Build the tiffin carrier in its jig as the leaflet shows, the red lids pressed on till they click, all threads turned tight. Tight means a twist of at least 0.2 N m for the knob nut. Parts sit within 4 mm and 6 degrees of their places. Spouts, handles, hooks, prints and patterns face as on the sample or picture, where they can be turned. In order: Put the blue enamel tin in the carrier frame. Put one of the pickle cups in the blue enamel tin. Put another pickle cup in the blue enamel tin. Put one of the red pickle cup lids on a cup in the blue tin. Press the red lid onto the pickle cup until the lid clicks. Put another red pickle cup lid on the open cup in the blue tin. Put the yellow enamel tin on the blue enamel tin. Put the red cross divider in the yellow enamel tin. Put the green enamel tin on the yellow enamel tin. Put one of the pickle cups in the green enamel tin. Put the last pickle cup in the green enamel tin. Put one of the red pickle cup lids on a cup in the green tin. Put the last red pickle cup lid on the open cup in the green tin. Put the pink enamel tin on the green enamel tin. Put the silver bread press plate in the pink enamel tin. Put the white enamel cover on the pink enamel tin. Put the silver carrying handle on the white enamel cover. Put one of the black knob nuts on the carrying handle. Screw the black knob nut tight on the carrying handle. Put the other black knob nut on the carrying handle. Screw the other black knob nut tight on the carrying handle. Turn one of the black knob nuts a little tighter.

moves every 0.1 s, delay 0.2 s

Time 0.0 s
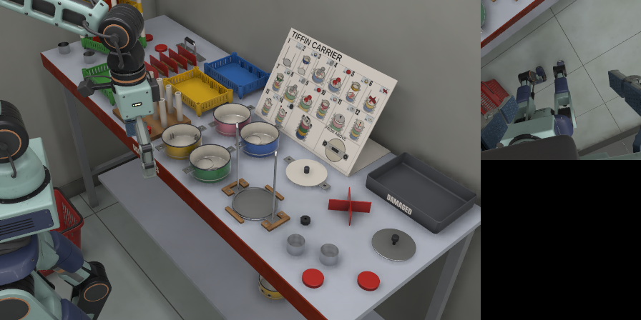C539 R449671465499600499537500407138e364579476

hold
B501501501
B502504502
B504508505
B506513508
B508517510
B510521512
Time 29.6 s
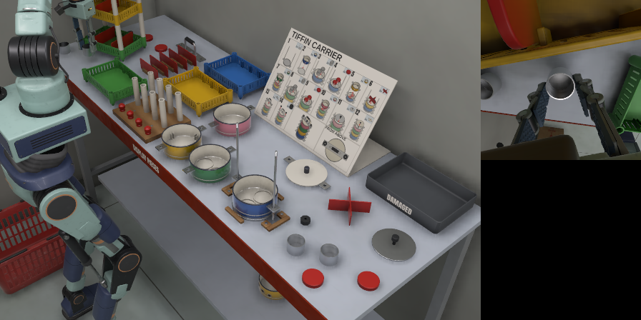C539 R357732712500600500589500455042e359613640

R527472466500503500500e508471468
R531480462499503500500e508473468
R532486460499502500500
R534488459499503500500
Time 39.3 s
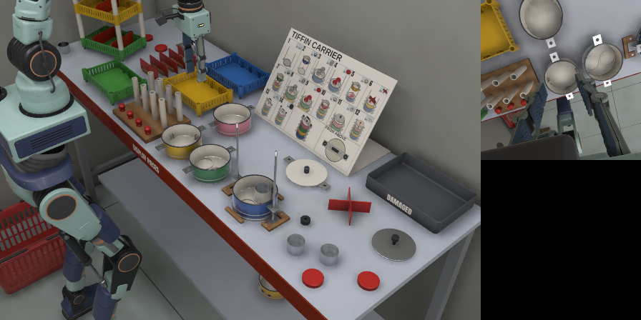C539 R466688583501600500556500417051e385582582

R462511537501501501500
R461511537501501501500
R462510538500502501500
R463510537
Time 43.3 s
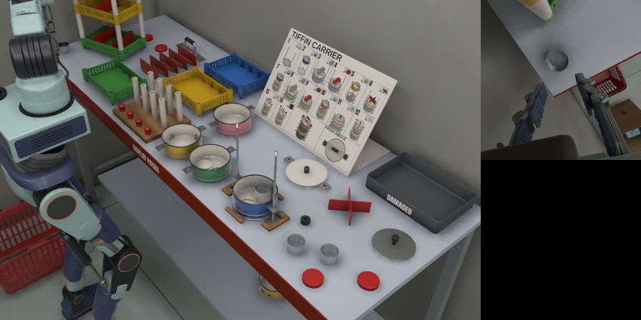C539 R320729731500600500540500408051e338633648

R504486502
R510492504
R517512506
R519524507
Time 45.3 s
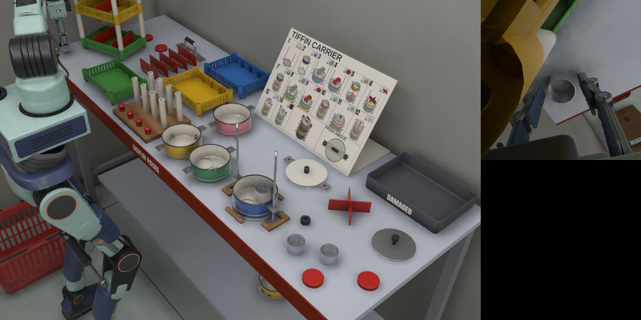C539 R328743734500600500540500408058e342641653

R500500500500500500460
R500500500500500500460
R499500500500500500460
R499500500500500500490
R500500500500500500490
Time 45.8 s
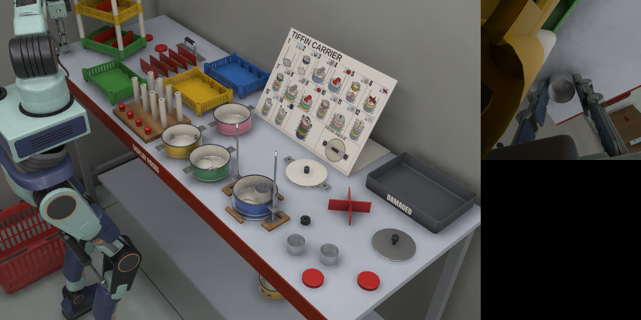C539 R328743734500600500540500408042e342641653

R500500500500500500490
hold
R500500500
hold
hold
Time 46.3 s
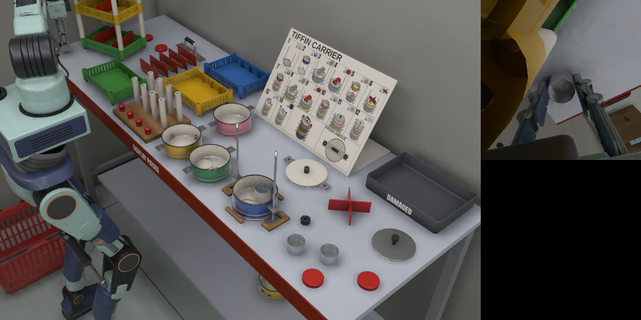C539 R328743734500600500540500408042e342641653

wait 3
Re505500501
Re511500503
R501500500e513500504
R501499500e512500504
R501492500
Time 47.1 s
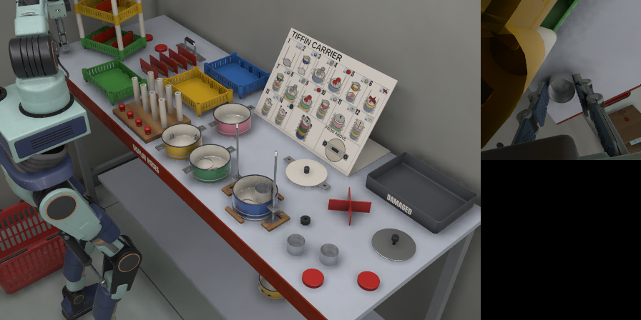C539 R328743734500600500540500408042e344641653

R500482500
R500467500
R500456499
R500448499
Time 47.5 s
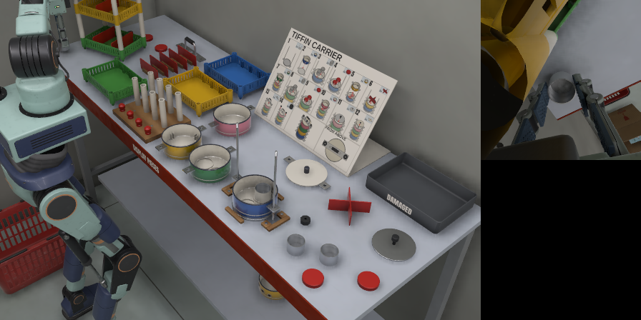C539 R328738734500600500540500408042e347639653

R500447499
R500446500
R501446500
R501446499
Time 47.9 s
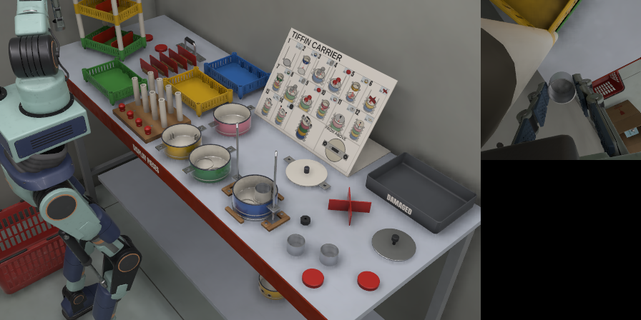C539 R328715734500600501540501408042e348630650

R501446499
R504447495
R509452490499499500500
R519462481
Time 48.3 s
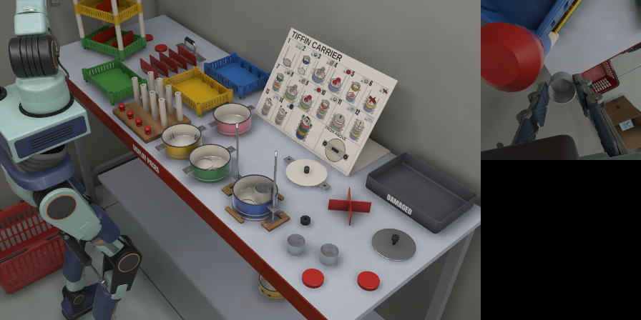C539 R328692734500600501540501408042e348627648

R527477473
R533487465500499500500
R536495462500498500500
R537500461
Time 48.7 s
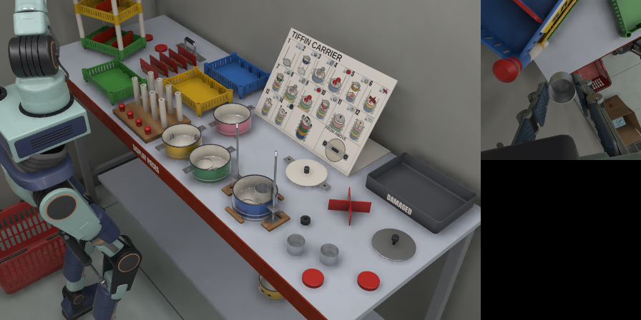C539 R339677723499600501541501409042e355608635

R539501460499499499500
R539501460499498499500
R538500461
R537501461499499500500
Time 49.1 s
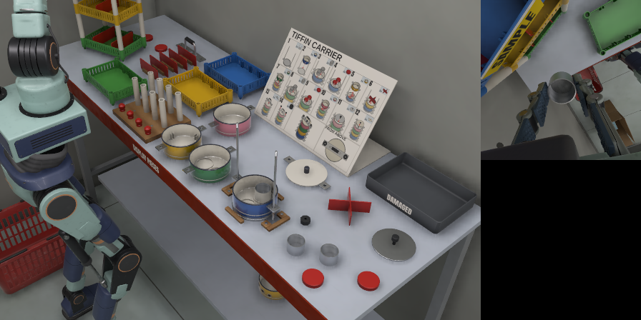C539 R356677706500600501544501410042e362593618

R538500461499499500500
R538500461499498500500
R537500462
R537500461499499499500
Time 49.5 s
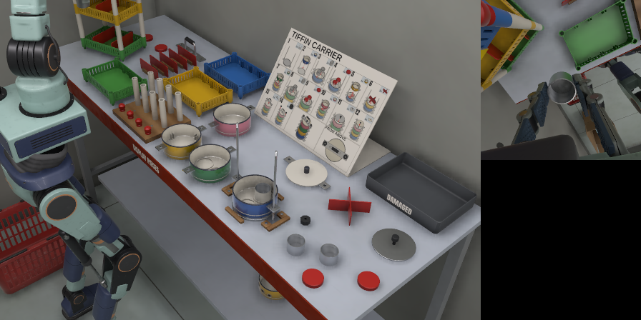C539 R372677688499600501546501411042e367585602

R538500461499499499500
R538500461499499500500
R539500462499498500500
R537500462
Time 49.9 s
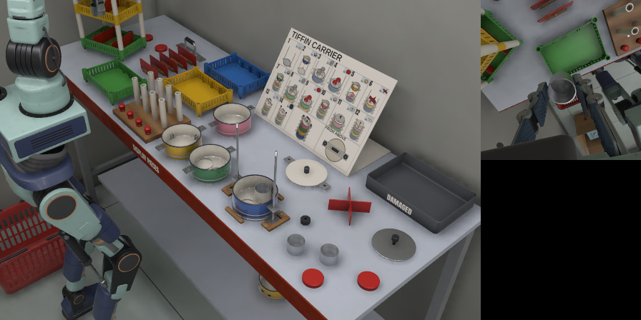C539 R386677673499600501547501412042e368582592

R537500461499499499500
R538500461499499499500
R538500462499498499500
R538501462
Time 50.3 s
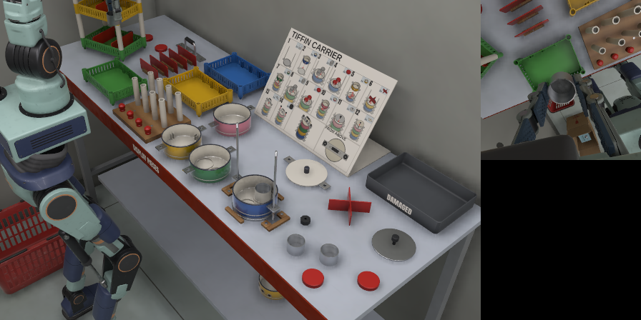C539 R402677656499600501549501413042e368580581

R538500461
R538500461500499500500
R537500462500498500500
R538500462
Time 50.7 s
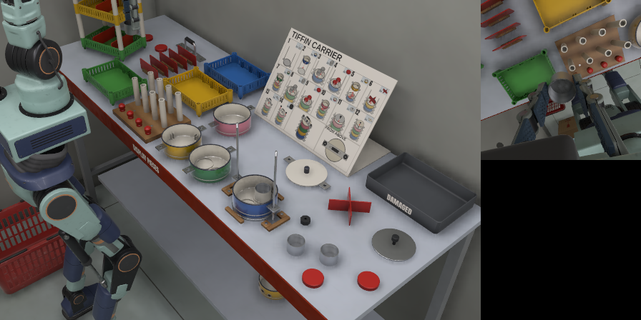C539 R419677639499600500550501414042e367579574

R538500462499499499500
R538500462499499499500
R538500461499498499500
R538500461
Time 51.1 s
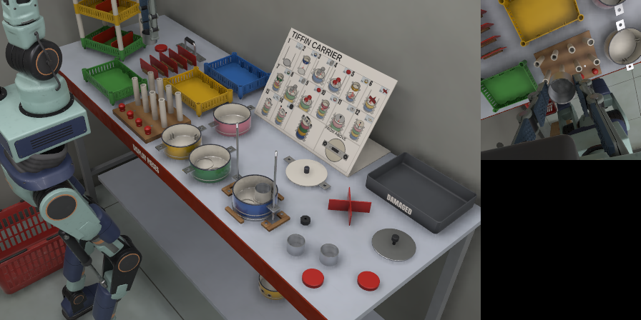C539 R435677622499600501552501415042e368579572

R538500461
R538500462499499499500
R538500461500498499500
R538500462
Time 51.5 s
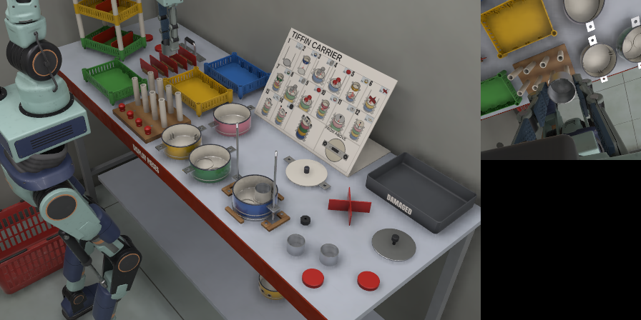C539 R453677603499600500554501416042e375580575

R539500461499499499500
R538501462499498499500
R538500462
R537500460500499499500
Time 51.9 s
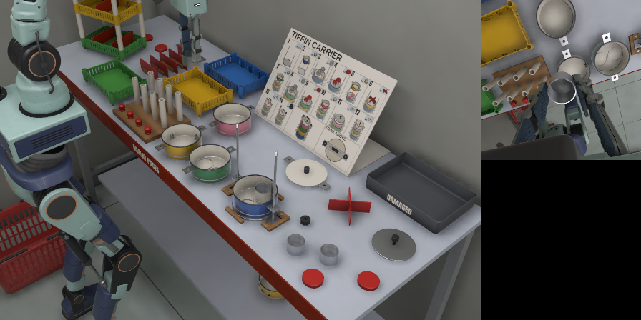C539 R468677588499600500556501417042e382581579

R535500459500499499500
R531500457499499499500
R528500454499498499500
R524500451
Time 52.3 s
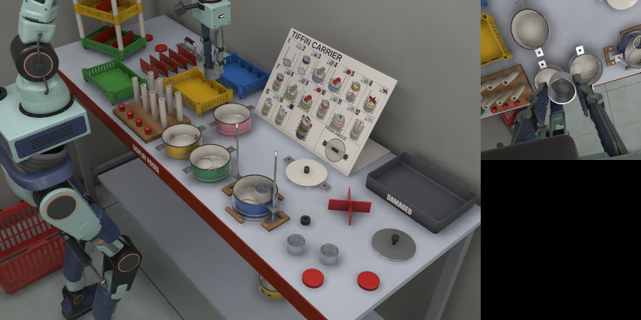C539 R485677568499600500558501418042e400587581

R520500449500499499500
R517500448500499499500
R516500449499499499500
R516500449499498499500
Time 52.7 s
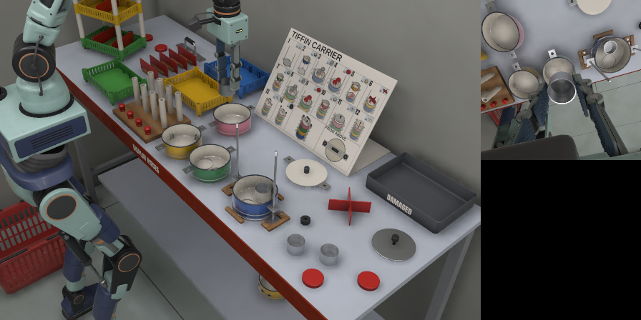C539 R493678549499600501559501420042e409592577

R516500449
R516502448499499500500
R516507450499499500500
R513520458
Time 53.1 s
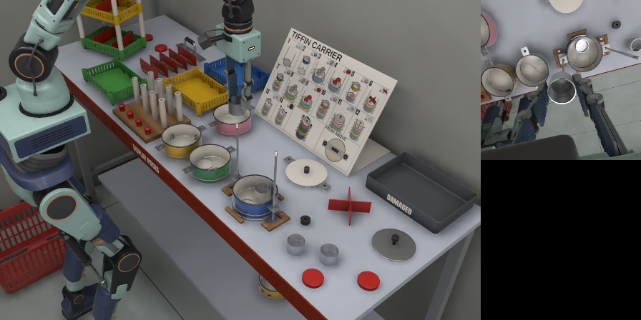C539 R499678526499600500561501421042e420598568

R510535468500499499500
R506547481
R503552493
R501553500e510512504
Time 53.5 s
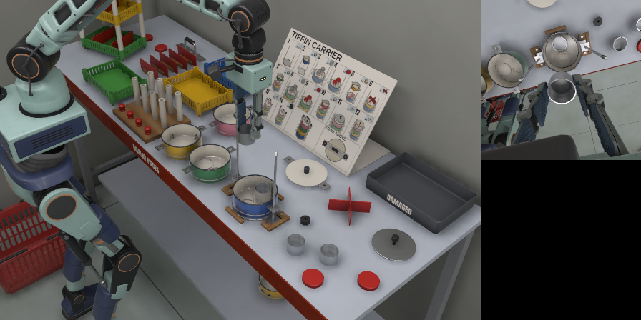C539 R504689509499600501563501422042e430609557

R500554501e512514504
R500551500
R500547500
R500536500
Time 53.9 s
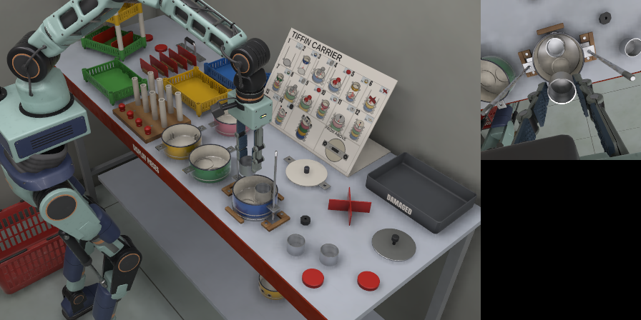C539 R505715509499600500563501422042e436617557

R500524500
R500512500
hold
hold
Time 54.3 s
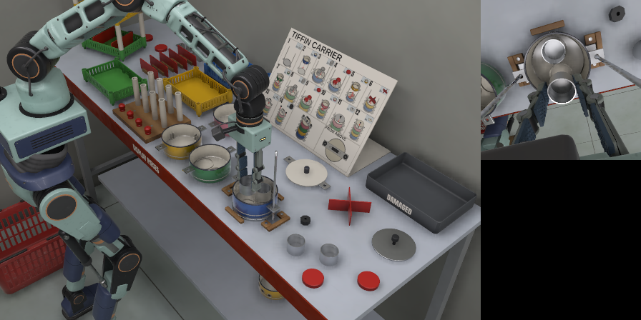C539 R504726509499600500563500422042e438620556

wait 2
R499506500
R498513499
R498520499
R499522500
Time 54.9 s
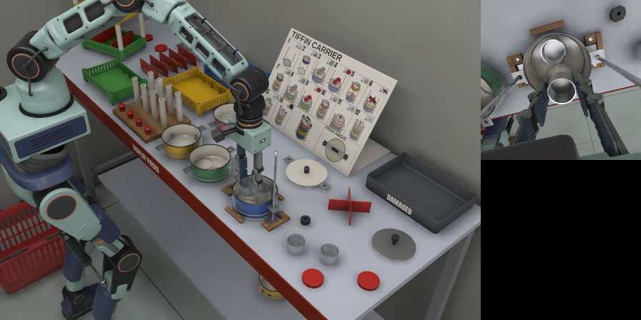C539 R504727509500600500563500422042e439621556

R500519501
R500515501
R500512500
R500509499
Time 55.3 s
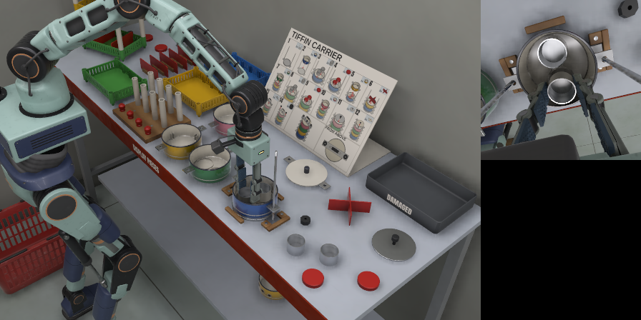C539 R504736509500600500563500422042e441624555

R500505499
hold
hold
R500500500
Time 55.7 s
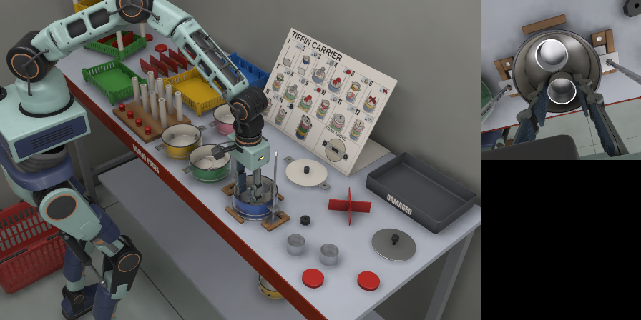C539 R504739509500600500563501422042e442626554

hold
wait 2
R500500500500500500510
R500500500500500500509
hold
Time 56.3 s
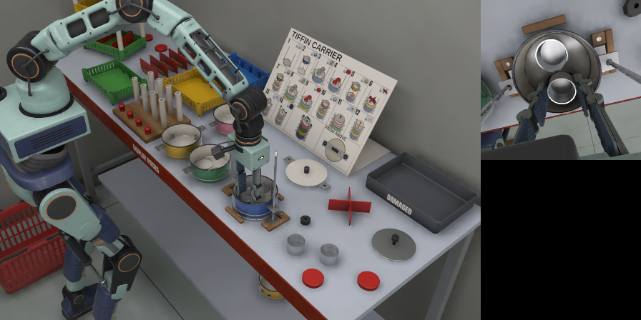C539 R504739509500600500563500422042e442626554

hold
R500497500
R500489500
R500478499
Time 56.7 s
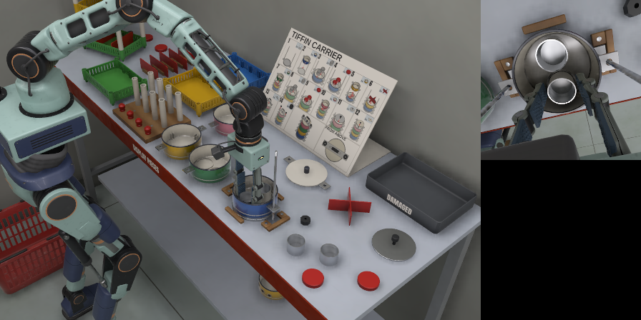C539 R504739509500600500563500422051e442626554

R500463500
R499452500
R499447501
R499446500
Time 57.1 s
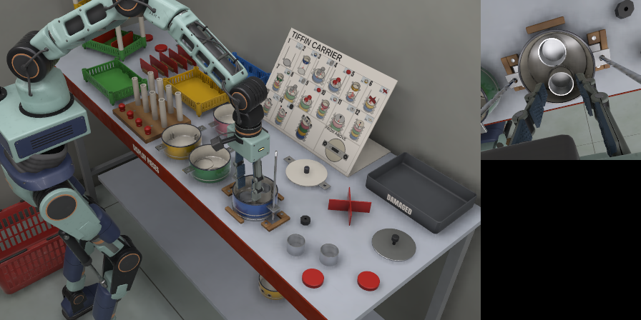C539 R504730508500600500563500422051e439622555

R500445500
R499446502
R498447506
R495451514500498500500e488484510
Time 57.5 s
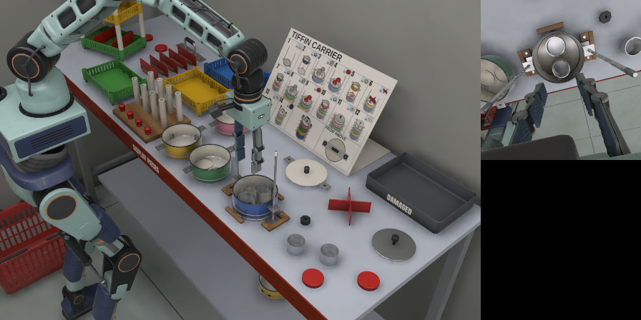C539 R504703509500600500563500422051e431611556

R490459527501495500500
R486472539501493501500
R483486546501492501500
R482495550501491500500
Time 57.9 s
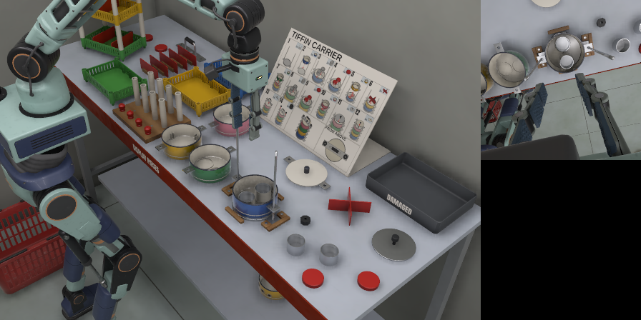C539 R501684517500600501566500425051e423602563

R481499553501490500500
R480500552501491500500
R480501552502491501500
R481500552502491501500
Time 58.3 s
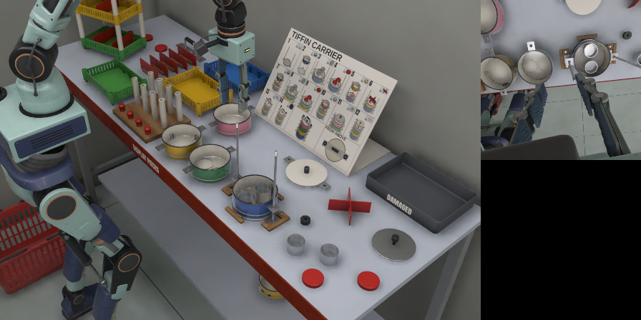C539 R494681536501600501575500433051e414594570

R482500550501491500500
R481500551501491500500
R481500551501491501500
R481500551502492501500
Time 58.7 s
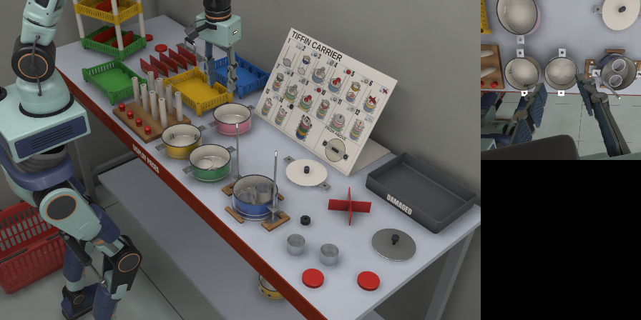C539 R486682559501600503583501444051e402588576

R481500551502491500500
R480500552501491500500
R481500552501491500500
R482500551502491500500
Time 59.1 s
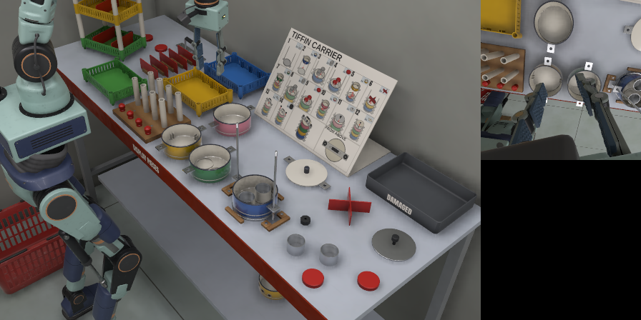C539 R478682581500600504590502456051e393584579

R481500551502491501500
R480499552501491501500
R481500551501491500500
R481500551502491500500
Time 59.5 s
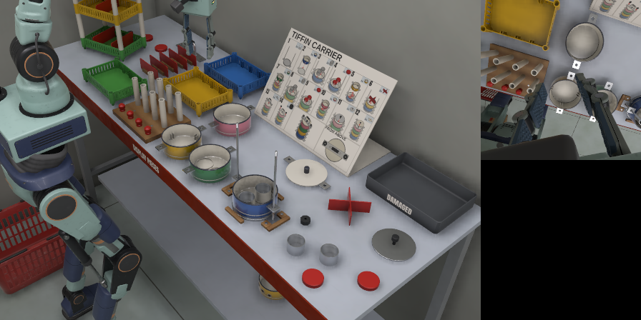C539 R470682604499600506595502468051e388583581

R481500551502491500500
R481500552502491500500
R481500552502491500500
R481500550501492500500
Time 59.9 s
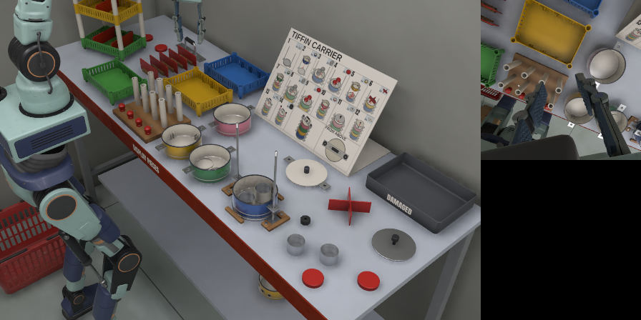C539 R462682626499600507598503482051e387583585

R481500550501491500500e501505519
R481500552502491500500
R481500552502491500500
R481500551502491500500
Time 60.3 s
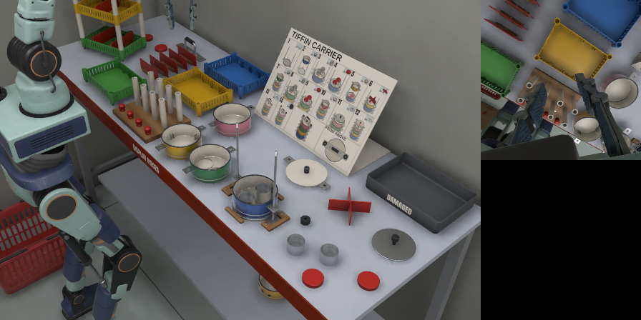C539 R454681649498600508600502495051e388585592

R481500551502491500500
R481500551501491500500
R481500551501491500500
R480500552502491500500
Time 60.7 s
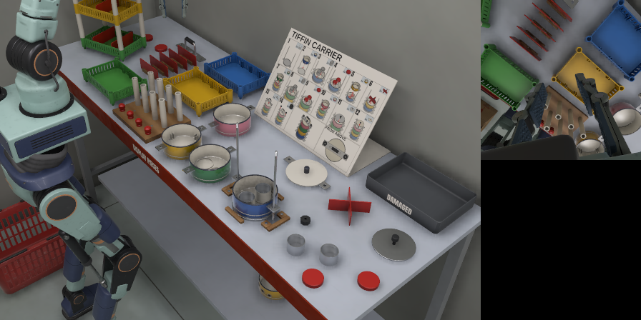C539 R444682674497600509599502510051e390590605

R481500552502491499500
R481501551502491499500
R481504551502492500500
R481507551502491500500
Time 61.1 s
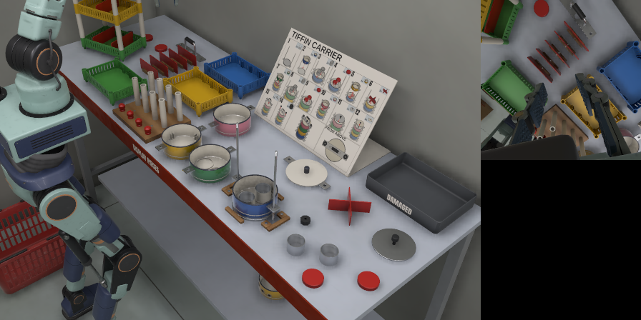C539 R437681694496599510597502522051e392596614

R482511551502491500500
R482515549502491500500
R482520548502491500500
R485527544502491499500
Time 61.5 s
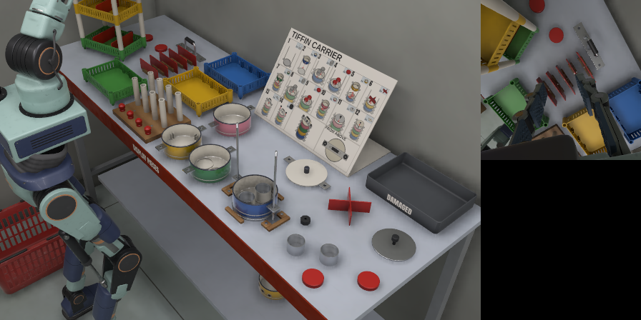C539 R428685719494599511593501536051e395613633

R488537536502493499500
R491544525502496500500
R496550515
R499552507
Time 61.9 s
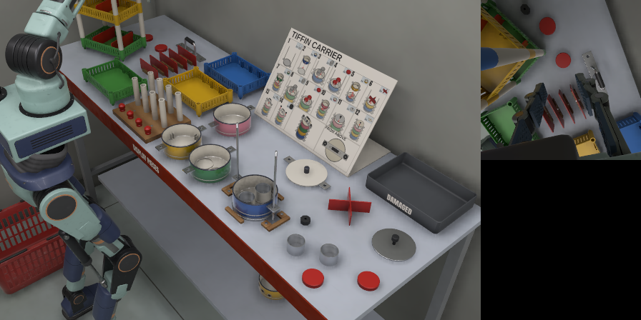C539 R422696734494599511588500547051e395629644

R500555502
R501553501
R501549500
R500542500
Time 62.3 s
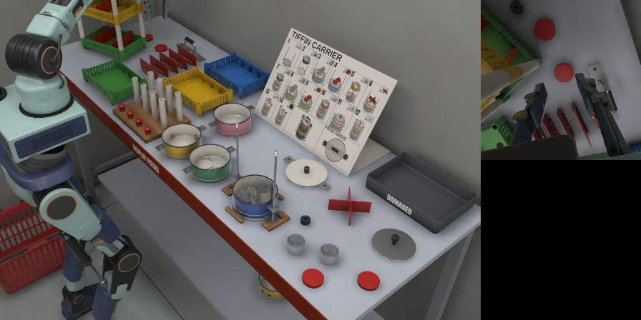C539 R421719738493599512588500548051e395637648

R500529500
R500517500
hold
hold
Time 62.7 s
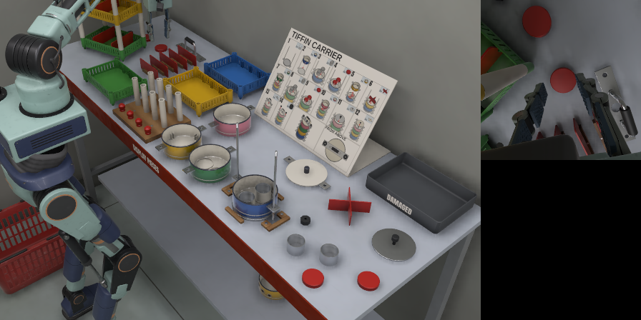C539 R421738738493599512588500548051e396644650

hold
hold
R502509499499500500509
R503517498
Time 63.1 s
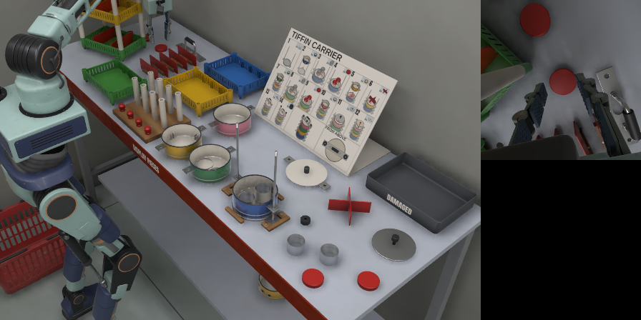C539 R421739738493599513588500548051e397644650

R503521498
R502516499
R501510499
hold
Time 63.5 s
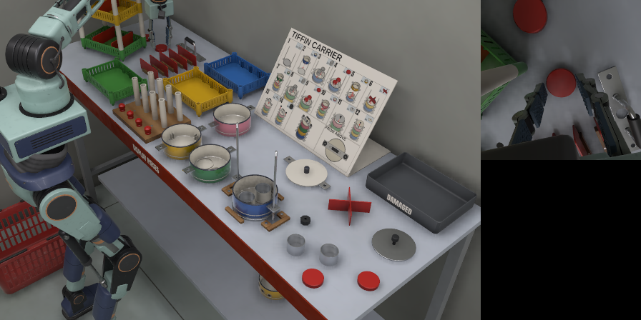C539 R422745737493599512588500548051e397648651

R500500500
hold
hold
hold
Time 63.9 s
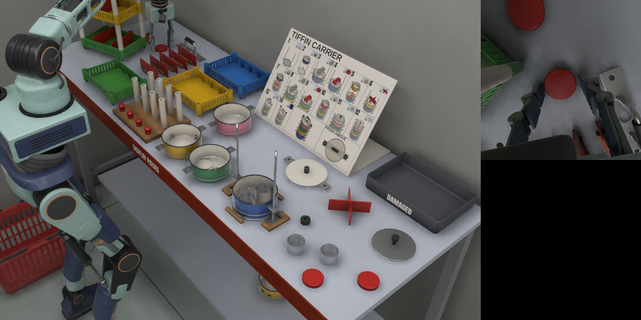C539 R422747737493599512588500548060e398649651

R500500500500500500460
R500500500500500500460
R500500500500500500460
R500500500500500500460
R500500500500500500490
R500500500500500500490
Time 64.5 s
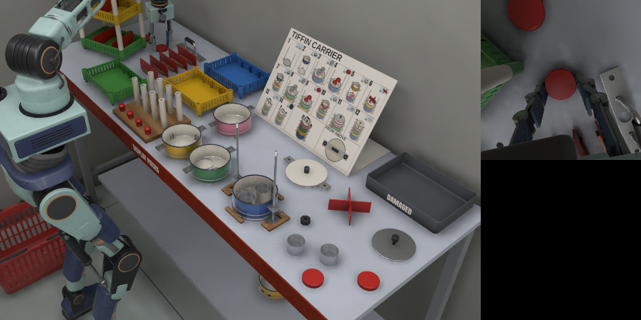C539 R422747737493599512588500548050e397649651

R500500500500500500490
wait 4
R500490500
R500479499
R503467491500501500500e497470492
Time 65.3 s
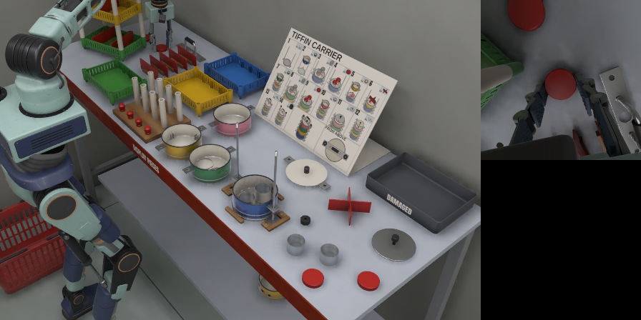C539 R422747737493599512588500548049e397649651

R508463482500503500500
R513466469500506500500
R518474458500508500500
R519479453499508500500
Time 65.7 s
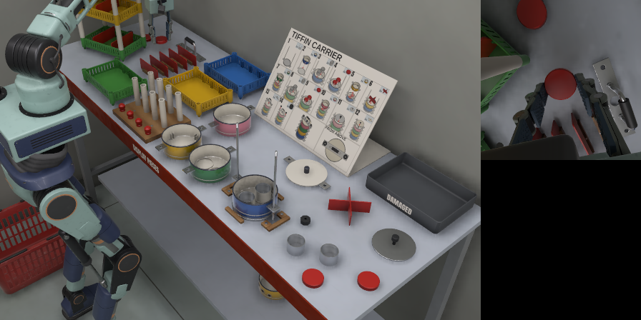C539 R424735734494599513589500546049e397637647

R519479453499509501500
R519480454499509501500
R519480454499508500500
R519480454499508500500
